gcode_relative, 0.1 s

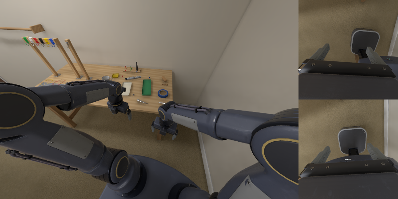R 304 48 192, 0 0 -100, 0 -100 0, 110. L 304 324 226, 0 0 -100, 0 -100 0, 110. Base. Camera 44 29 754, 63 26 -74, 38 -93 0

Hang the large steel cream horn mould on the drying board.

T1 G91 G1 X-0.1 Y-0.4 Z0.1
T2 G91 G1 X-0.1 Y-0.4 Z0.2
M100 (base) 3.6 25.5 -2.2
